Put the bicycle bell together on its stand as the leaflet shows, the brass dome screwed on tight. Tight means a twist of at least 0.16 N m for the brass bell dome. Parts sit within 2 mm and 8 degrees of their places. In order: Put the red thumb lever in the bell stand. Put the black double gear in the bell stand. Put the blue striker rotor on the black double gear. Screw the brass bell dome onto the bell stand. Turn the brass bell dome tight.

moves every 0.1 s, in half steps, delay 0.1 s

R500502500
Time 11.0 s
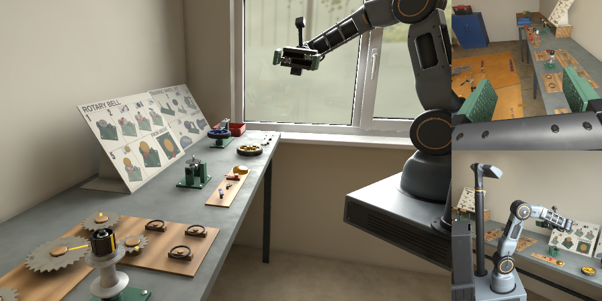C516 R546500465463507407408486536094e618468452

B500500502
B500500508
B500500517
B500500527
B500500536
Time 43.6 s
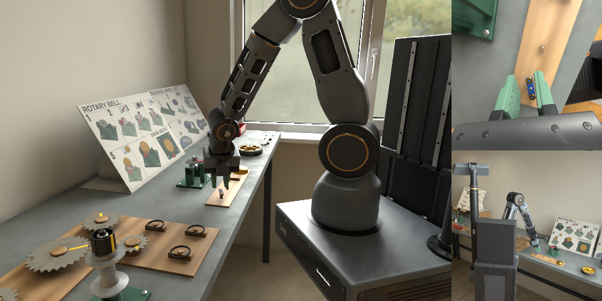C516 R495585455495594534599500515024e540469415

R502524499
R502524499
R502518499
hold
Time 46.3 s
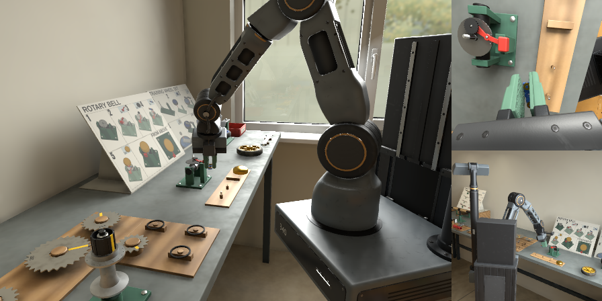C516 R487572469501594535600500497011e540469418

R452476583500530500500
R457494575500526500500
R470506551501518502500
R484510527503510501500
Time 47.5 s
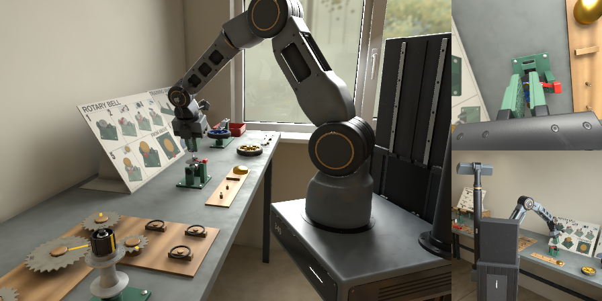C516 R475567489510593534596500471011e531475427

hold
hold
R498504501
hold
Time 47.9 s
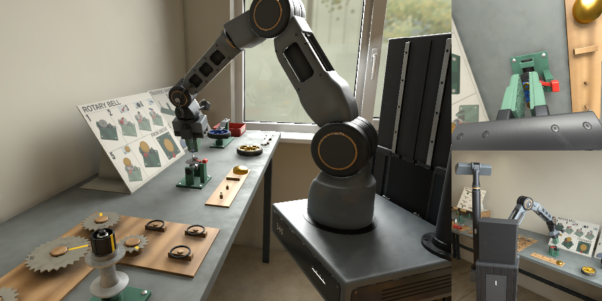C516 R475568489510593534596500472011e530476427

hold
hold
hold
hold
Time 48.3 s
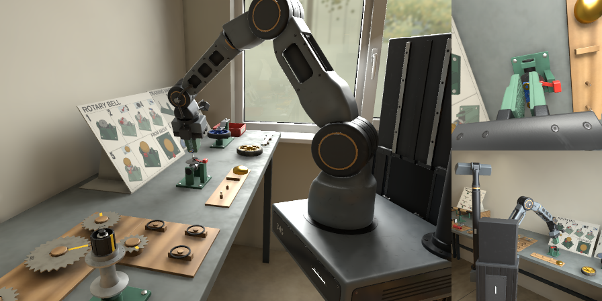C516 R474568489510593534596500472011e530476428

hold
hold
hold
hold
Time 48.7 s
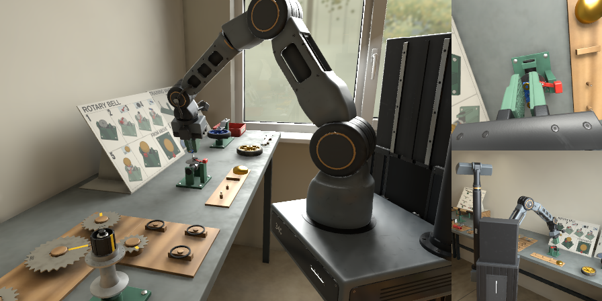C516 R474568489510594534596500472011e530476427

hold
hold
hold
hold
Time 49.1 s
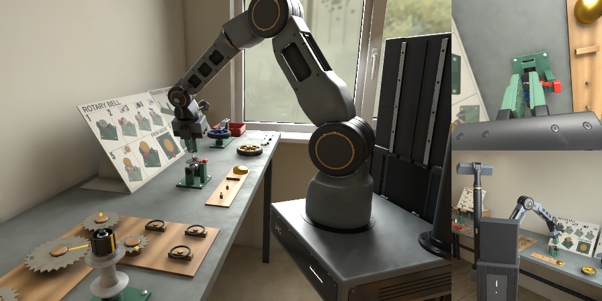C516 R474568489510593534596500472011e531475427

hold
hold
hold
hold
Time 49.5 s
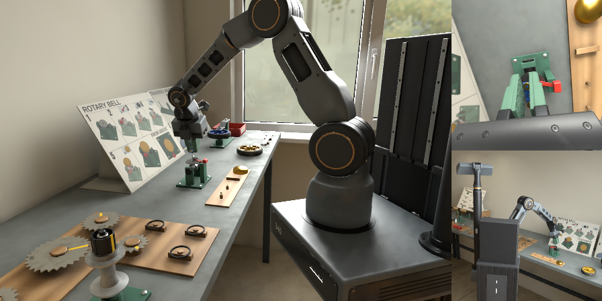C516 R474568489510593534596500472011e531476427

hold
hold
hold
hold
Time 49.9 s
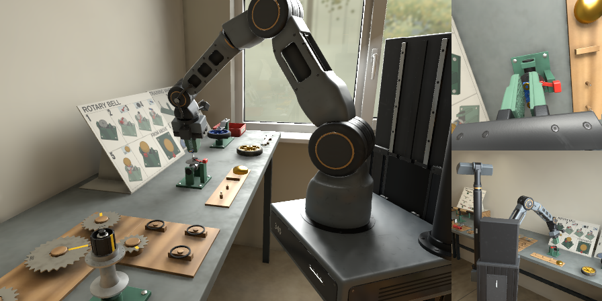C516 R474568489510593534596500472011e531475427

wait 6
R505502496
R506504495
R506504495
hold
R505502498
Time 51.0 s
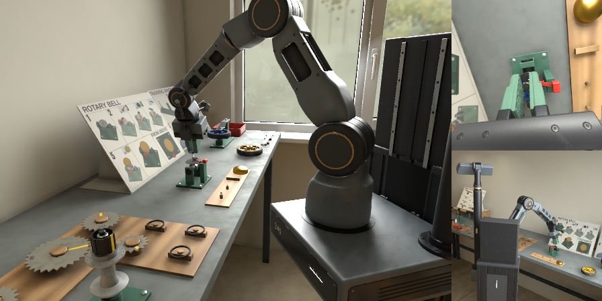C516 R474569489510593534596500472011e531475426

hold
hold
R503500497
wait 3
R506498495
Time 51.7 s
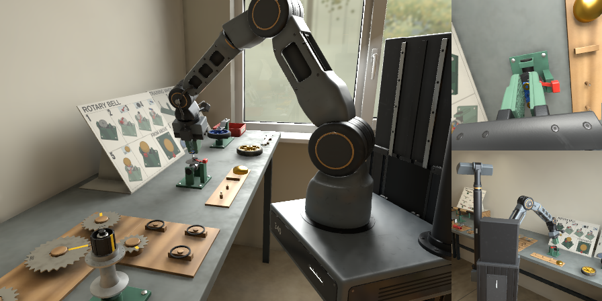C516 R475569488510593534596500472011e531475426

R507496492
hold
hold
hold
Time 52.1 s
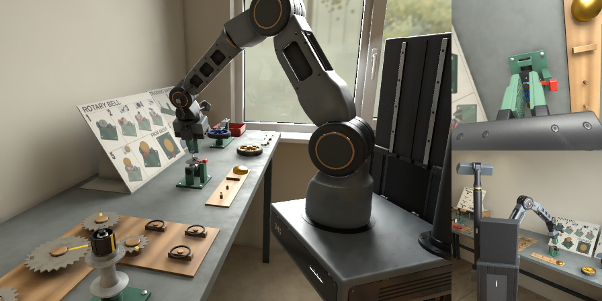C516 R475568488510593534596500472011e532475426

R502496499
R502492499
R502484499
R504478498
R503480501
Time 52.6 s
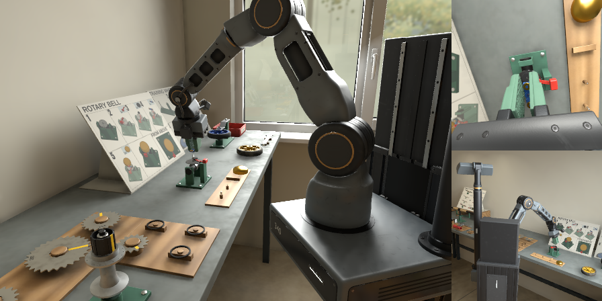C516 R475566488510593534596500472011e533474425

R503486501
hold
hold
hold
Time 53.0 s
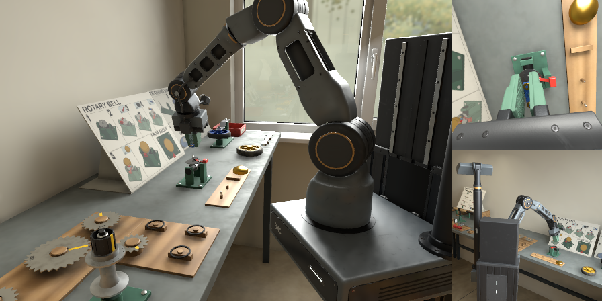C516 R475563488510593534596500472011e533474425

R503500497
B500500498
R504500494 B501500497
B501500494
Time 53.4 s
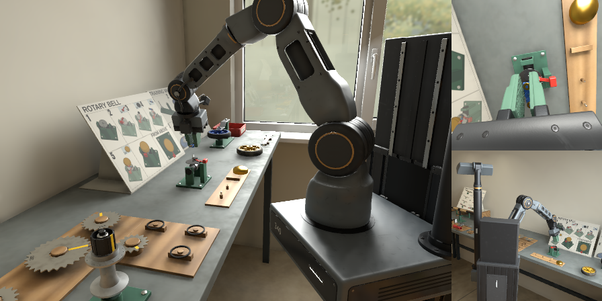C516 R475563488510593534596500471011e533474425

R501500493500498500500 B501500492
R499500494 B501500490
R498500490500498500500 B501500490
R496502486500496500500 B502500488
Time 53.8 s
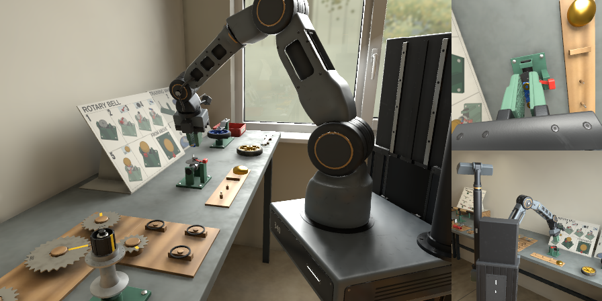C516 R476563490511593534595500470011e533474425

R497502484 B502500486
R494500483500496500500 B502500484
R493500481500494500500 B502500484
R492500477501494502500 B503500482
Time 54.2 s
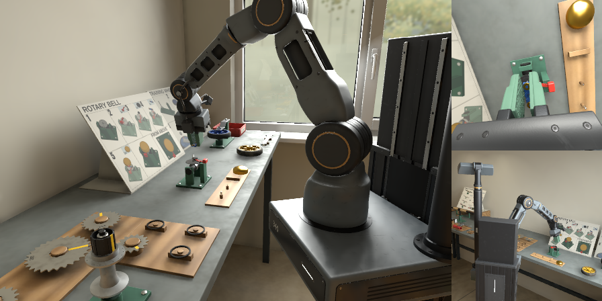C516 R477564491511594533595500469011e533473426

R490500474501494502500 B503500481
R490500474500494500500 B503500480
R489500472500492500500 B503500479
R487500471500492500500 B504500477
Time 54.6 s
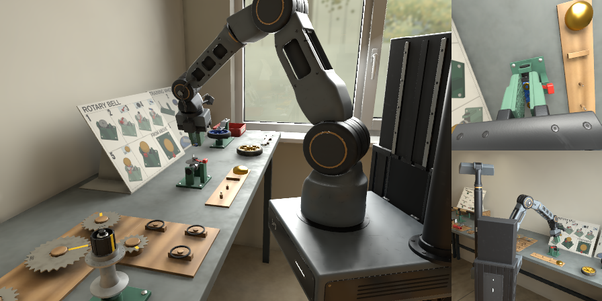C516 R478563491511593534595500468011e533473426

R487500471500492500500 B504500477
R484502470500492500500 B503500476
R483502468500490500500 B503500475
R482502466500490500500 B504500475
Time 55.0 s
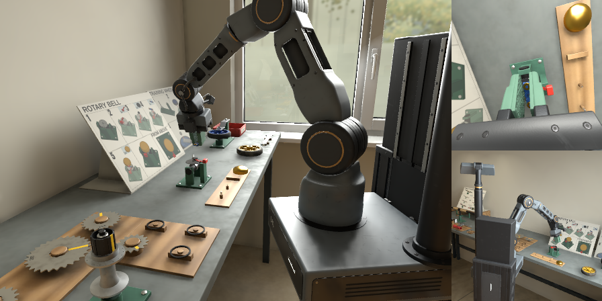C516 R478563492512593534595500468011e532472426

R480500465500490500500 B504500475
R480502465498490501500 B504500476
R483500468498490501500 B503500476
R483502477498490501500 B503500476
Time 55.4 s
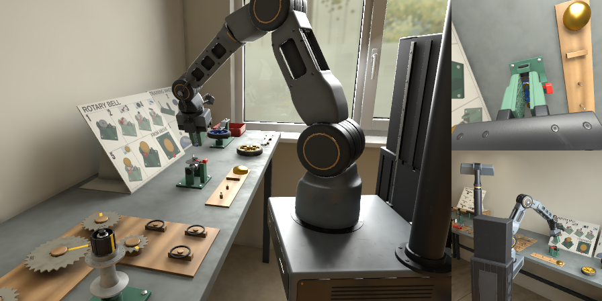C516 R478563490512593534595500468011e531472427

R482506480498490501500 B503500474
R482502466500490500500 B504500474
R483498464500492500500 B504500475
R483500468500492500500 B504500475
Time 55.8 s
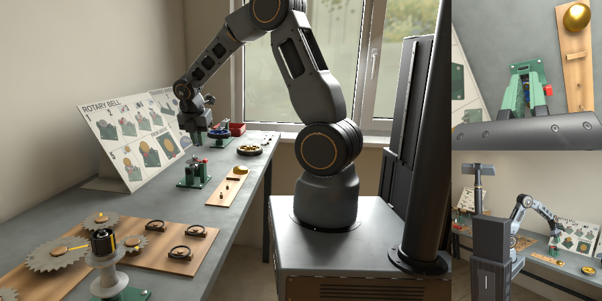C516 R478563492512594533595500467011e531471428

R481500469501490502500 B504500475
R481500467501490502500 B504500476
R481502467500490500500 B504500478
R481502469500490500500 B503500480
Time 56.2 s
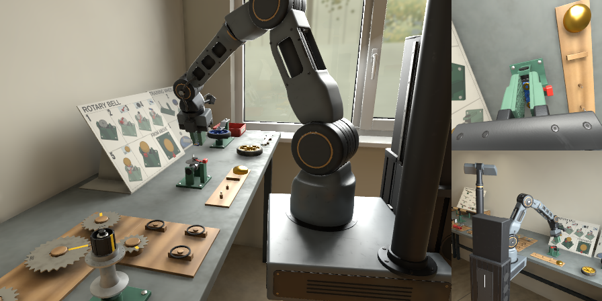C516 R478563492512593534595500467011e531471428

R483500468498492501500 B503500481
R484500470498492501500 B503500481
R486502474500492500500 B503500482
R487502475500492500500 B502500484
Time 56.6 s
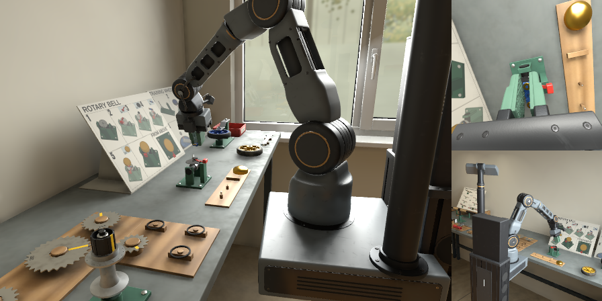C516 R477563491511593534595500468011e530470428

R487502477500494500500 B502500486
R487500477500494500500 B502500488
R488502479500494500500 B502500489
R490502483498494501500 B501500491
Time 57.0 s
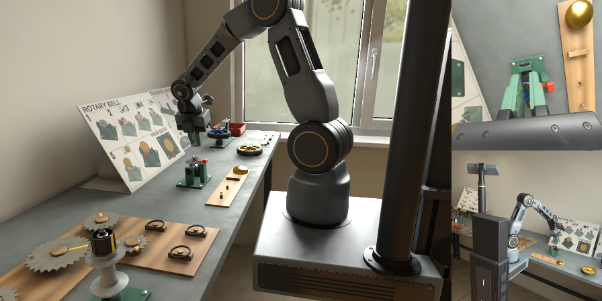C516 R477563490511593534595500469011e530470428

R491502484 B501500492
R494500487500496500500 B501500494
R495500489 B501500495
R496500491500496500500
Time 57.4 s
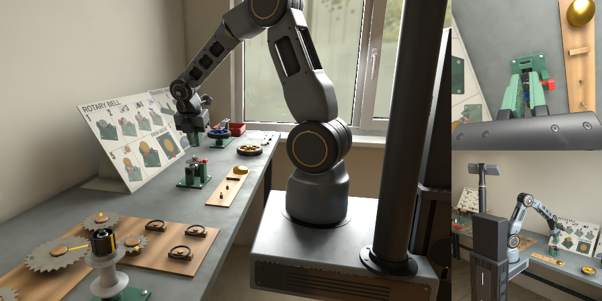C516 R476563489511594534595500470011e530470428

R497502493
R499502494
R499502494
hold
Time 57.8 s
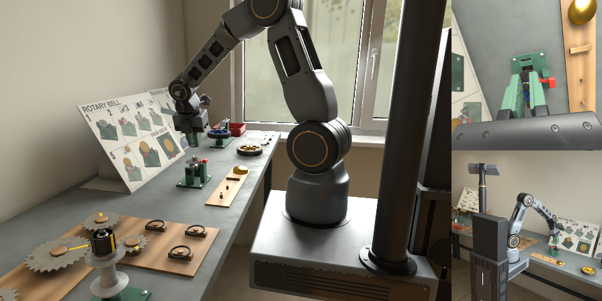C516 R475563488511594534596500471011e530470428

hold
hold
R502506499
R502510499
R500518500500498500500
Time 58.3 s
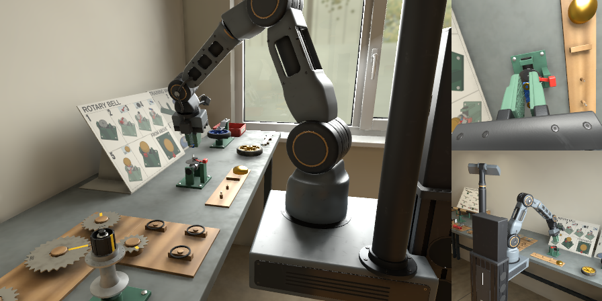C516 R475564488510594534596500471011e529470428

R501522502
R501520502
R503514501
hold
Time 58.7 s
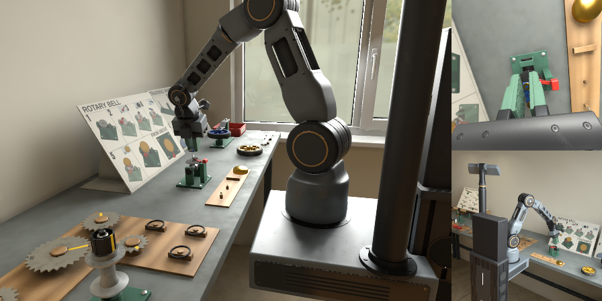C516 R474568488510594534596500472011e528471429

hold
R503500501
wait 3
R503502501
R503502503
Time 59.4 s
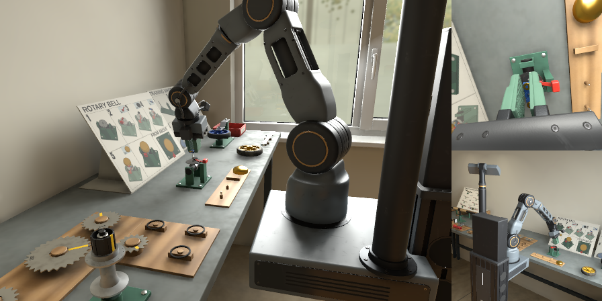C516 R474568489510594534596500472011e527471430

hold
hold
hold
R501504497502498505500
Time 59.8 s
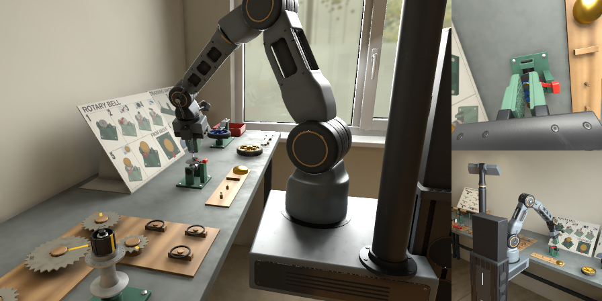C516 R475568489510594534596500472011e527471430

R502506495504498509500
R502506495
R503508497
R502512499
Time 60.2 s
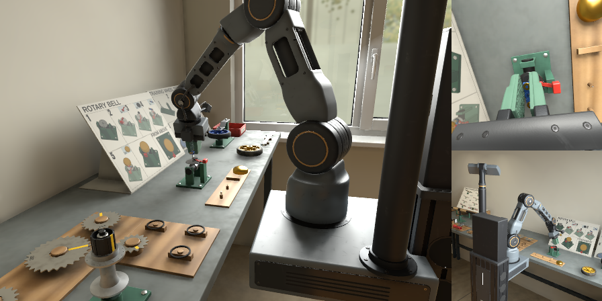C516 R474570488506593535596504472011e528471429

R503514501
R502516499
R502518499
R504518498
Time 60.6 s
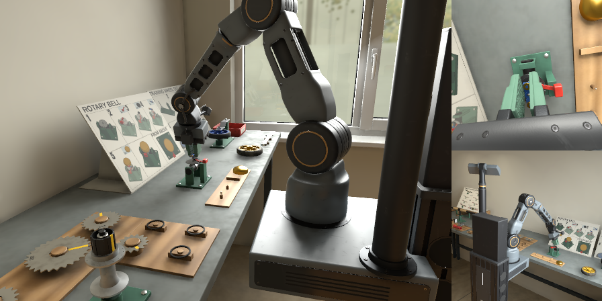C516 R474572488506593535596504473011e527471430

R502516499
hold
hold
hold
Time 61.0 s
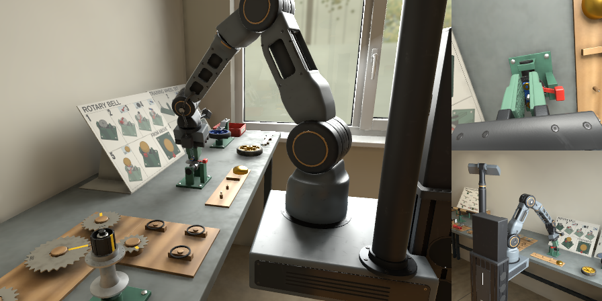C516 R474574488506593535596504473011e526472431

R502502499501500502507
hold
hold
hold
hold
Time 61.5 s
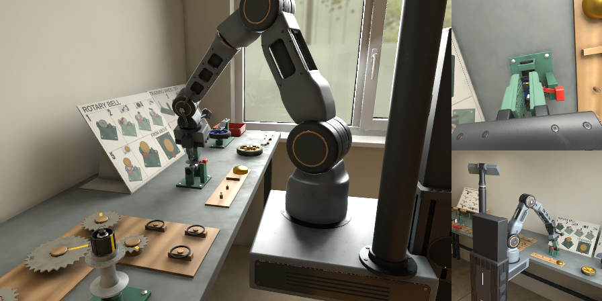C516 R474574488506593536596505473014e526472431

hold
hold
R506504499
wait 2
R506496499
R509486500499500498500
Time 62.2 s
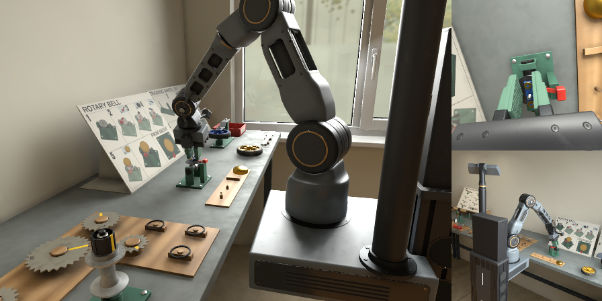C516 R474574488505593536596505473018e526472431

R507470501501496497500
R507460501504490498540
R511466506508474494540
R518478510517458488540
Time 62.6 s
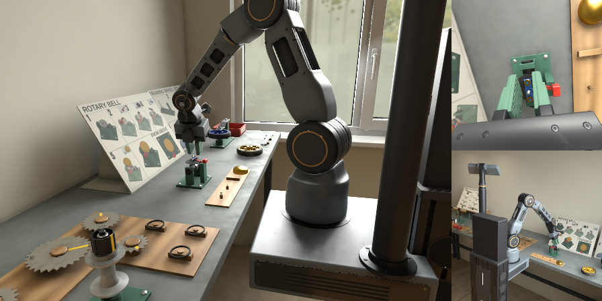C516 R475569489505593537597504476018e529470429

R522488514520444482540
R526494513523434478537
R528496514523432478500
R528496514522432477500
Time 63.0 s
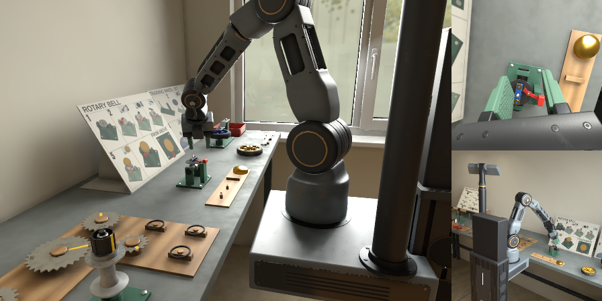C516 R479565491499587549599493513047e534468425

R529496515521432475500
R528498514520432476500
R528500514519432474500
R527504512517434470500
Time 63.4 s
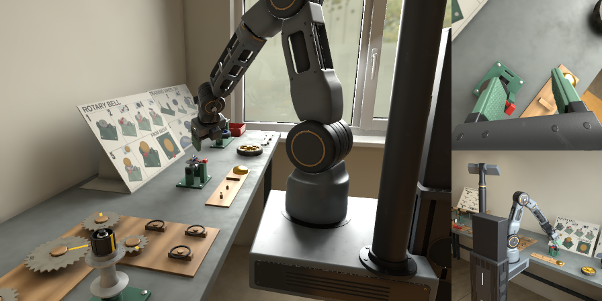C516 R484565494486580558578473556066e540466423

R527510510514434469500
R527518510513432470500
R527522510512434468500
R527526507508438470500
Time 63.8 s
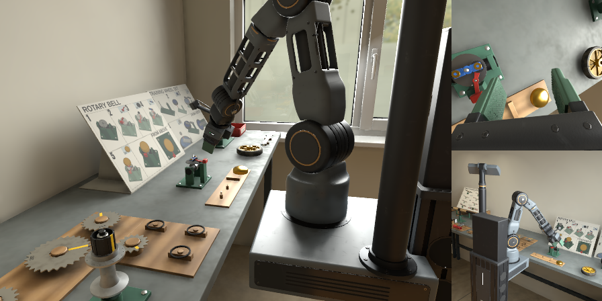C516 R489566497475579557535453581066e543466422

R525524506500460485500
R518516505496486500500
R508510503
R504506500498502501500
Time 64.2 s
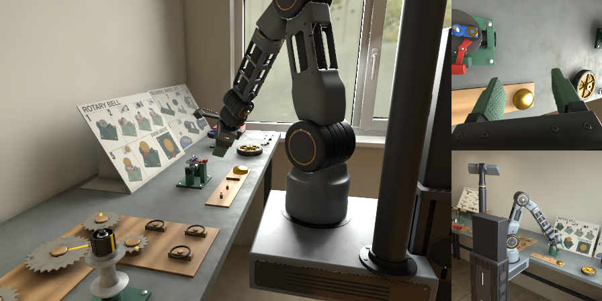C516 R493570498468581549504449586066e543466425

R504506498
hold
R504508498
R506510499501494497500
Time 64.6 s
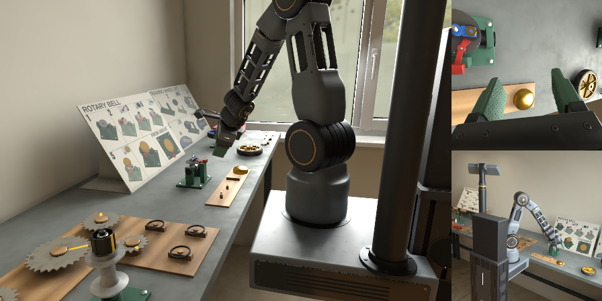C516 R493570498468581549505450586066e543466425

R511512499502486495500
R516516501505472487500
R520520504507456481500
R522522505507444477500
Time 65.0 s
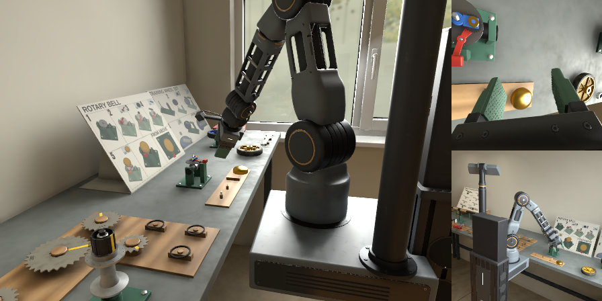C516 R495571498467582546493449586066e543466426

R527522505506440475500
R527524505505438473500
R527524505504440474500
R526522504501440473500
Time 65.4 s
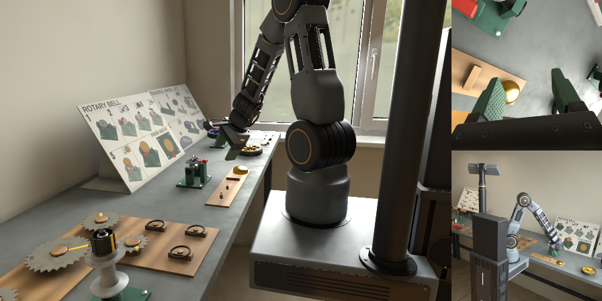C516 R499575500464587535450450571066e543467431

R526520504501440473500
R526520504501438473500
R528522505501438473500
R528520505500440471500
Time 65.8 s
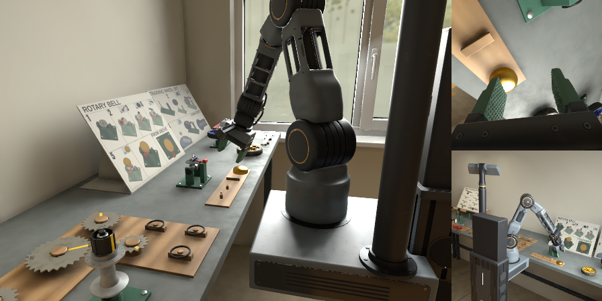C516 R504579501470593519413465535066e542470438

R527518505499440470500
R526518504497440470500
R526518504496440471500
R524520504496446471500
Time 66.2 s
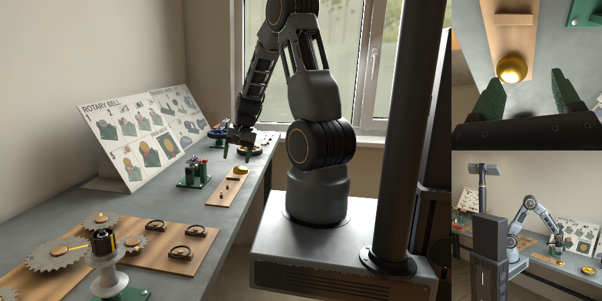C516 R509583502484598507401485494066e540472443

R521520503495454474500
R516518501493468481500
R510514502495482489500
R504510500
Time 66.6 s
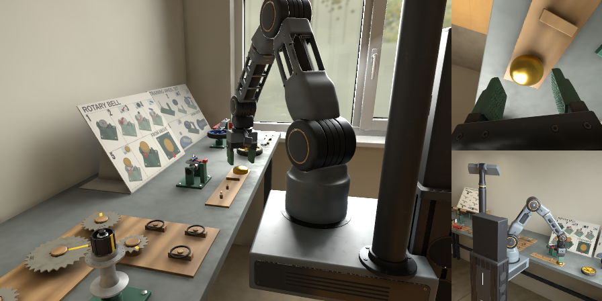C516 R513586503498600501406499467066e538474446

R502504499500498500500
hold
hold
R500506500
